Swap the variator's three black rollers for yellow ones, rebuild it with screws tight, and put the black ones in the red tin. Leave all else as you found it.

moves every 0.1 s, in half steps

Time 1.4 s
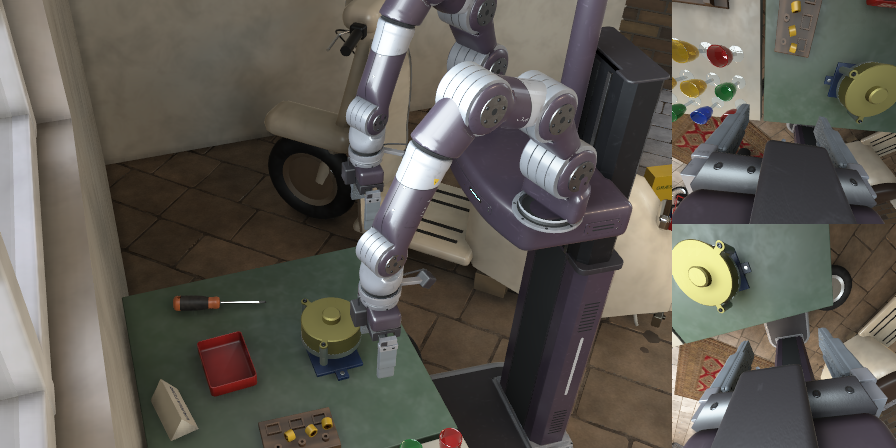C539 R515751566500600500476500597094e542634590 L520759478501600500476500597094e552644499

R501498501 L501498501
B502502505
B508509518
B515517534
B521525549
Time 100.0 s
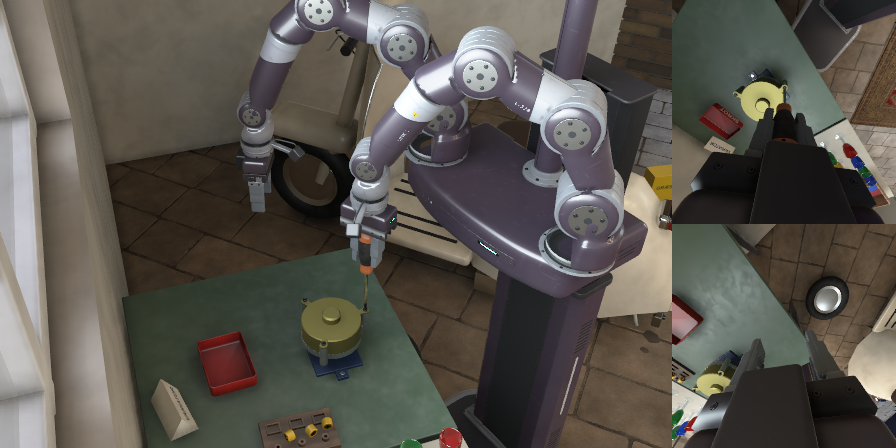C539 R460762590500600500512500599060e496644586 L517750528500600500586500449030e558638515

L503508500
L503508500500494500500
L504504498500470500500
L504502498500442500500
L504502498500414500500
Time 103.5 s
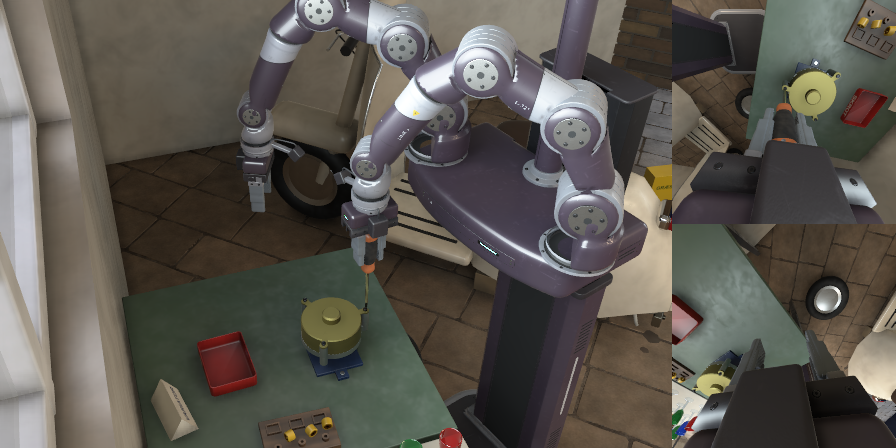C539 R460762590500600500512500599060e496644586 L518750528501600500405501470030e558638516

L504498498501616501500
L504498498500616503500
L504498498499616501500
L504498498500616500500
L503498497500614500500
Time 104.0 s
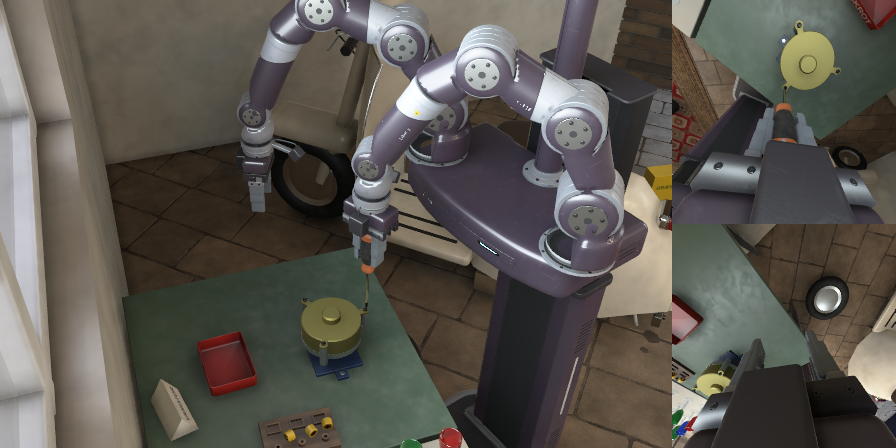C539 R460762590500600500512500599060e496644586 L518750528500600500431500572030e559638516

L503498497499614501500
L501498499499616501500
L501498499500616500500
L501498499500616500500
L501498499499616501500
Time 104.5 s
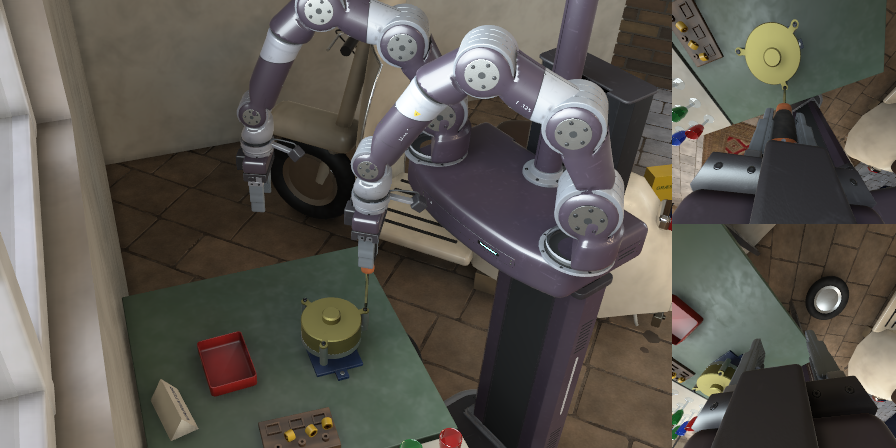C539 R460762590500600500512500599060e496644586 L518750528500600500534500594030e559638515

L501498499499616501500
L503498500500616500500
L503498500500616500500
L501498499499616501500
L500498500500616503500
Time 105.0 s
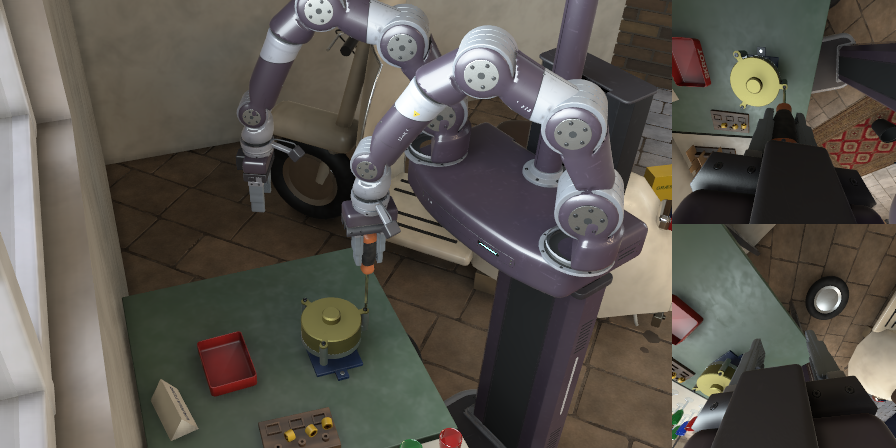C539 R460762590500600500512500599060e496644586 L518750528500600500599500510030e558638515

L501498501501616501500
L503498500500606500500
L503498500499566501500
hold
hold
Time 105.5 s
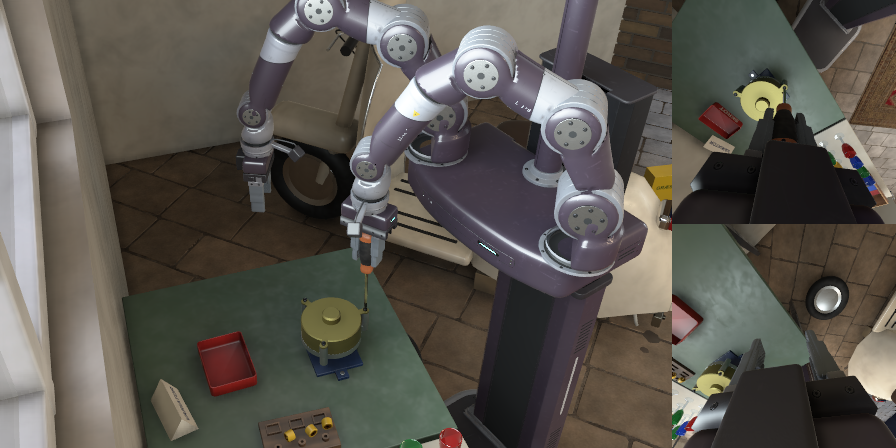C539 R460762590500600500512500599060e496644586 L518750528500600500587500450030e558638515

L503498500500500500500
hold
L503500500
L503504500
L501506501
L503508500500494500500
L501506499500470500500
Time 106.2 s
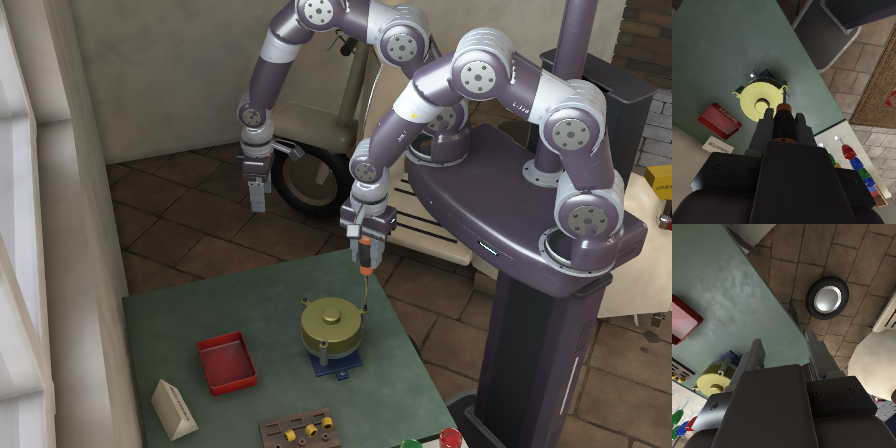C539 R460762590500600500512500599060e496644586 L517752528500600500588500452030e557639516

L503502497501442501500
L503502497501414501500
L503502497500394500500
L501502499500386500500
L504502498500384500500
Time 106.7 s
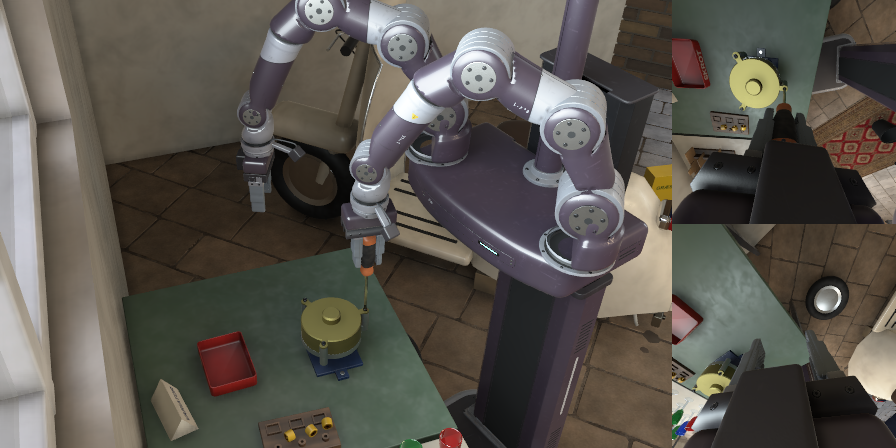C539 R460762590500600500512500599060e495644586 L518751528500600500595500532030e557639516

L504502498500384500500
L503502497500384500500
L503502497500382500500
L504502498500382500500
L504502498500384500500
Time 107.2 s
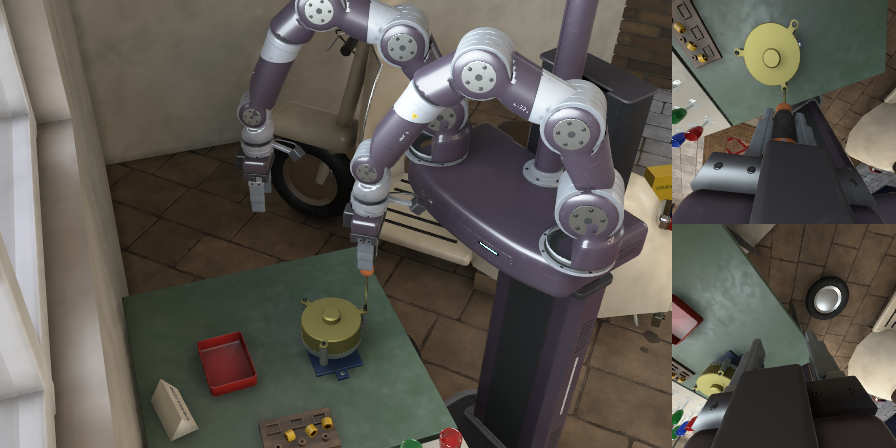C539 R460762590500600500512500599060e495644586 L518751528500600500513500599030e558639516

L504502498500384500500
L504502498500382500500
L504502498500382500500
L504502498500384500500
L504502498500384500500
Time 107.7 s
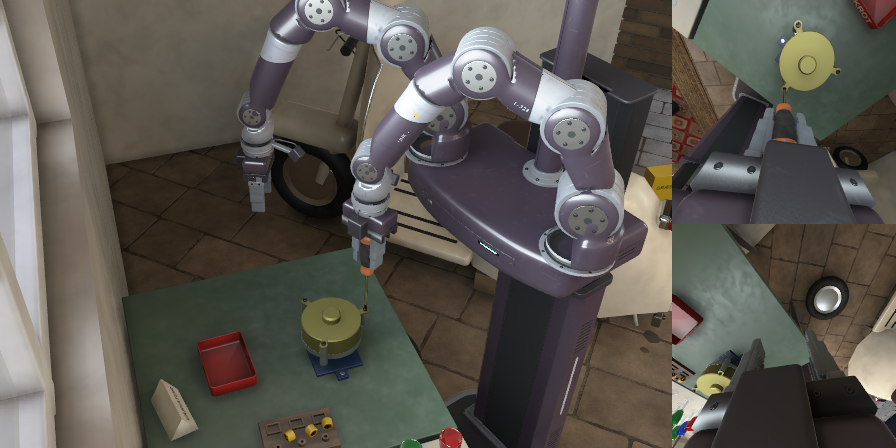C539 R460762590500600500512500599060e495644586 L518751528500600500417500556030e558639516

L504502498500384500500
L503502500500382500500
L503502500500382497500
L503502500501384499500
L504502498500384500500
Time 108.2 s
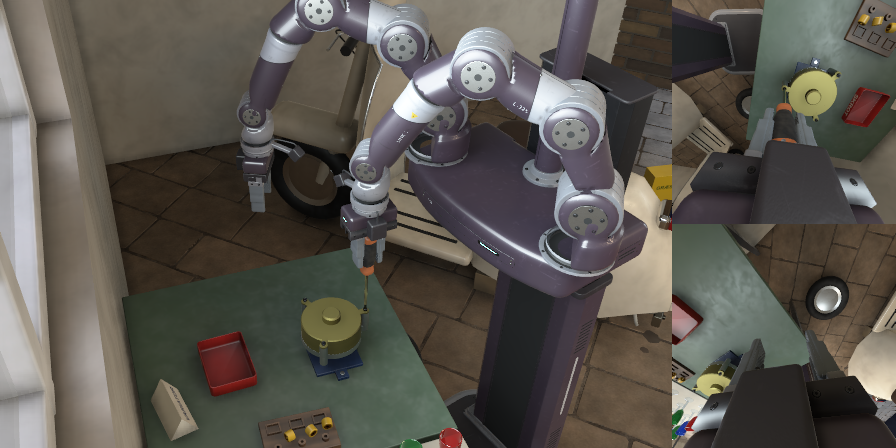C539 R460762590500600500512500599060e496644586 L518751528500600500413500451030e558639516

L503502500500390500500
L503502500500432500500
L504502498500476500500
hold
hold
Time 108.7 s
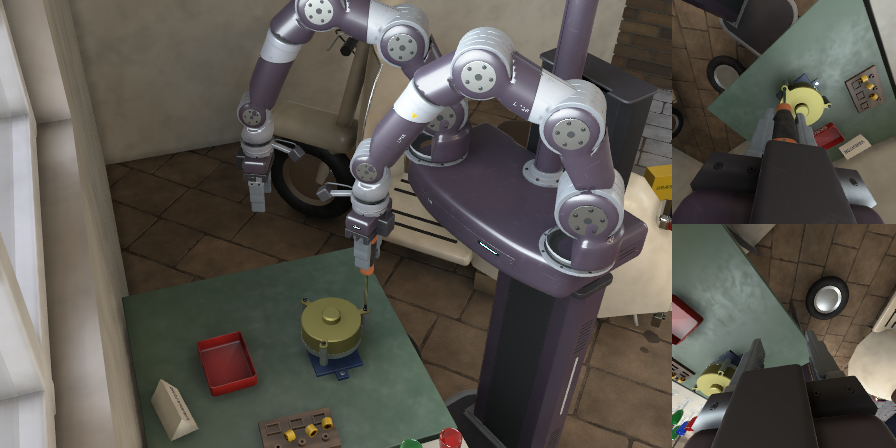C539 R460762590500600500512500599060e495644586 L518751528500600500449500414030e558639516

L504494498
L504486498500504500500
L503486500500528500500
L503494500500558500500
L504498498500586500500
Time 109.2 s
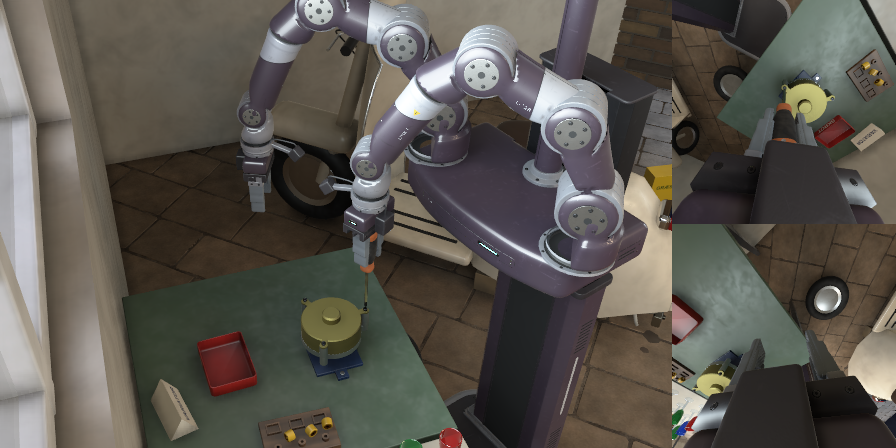C539 R460762590500600500512500599060e496644586 L518750528500600500431500428030e558638516

L504498498500606500500
L504498498499614501500
L503498500499616501500
L503498500500616500500
L504498498500616500500
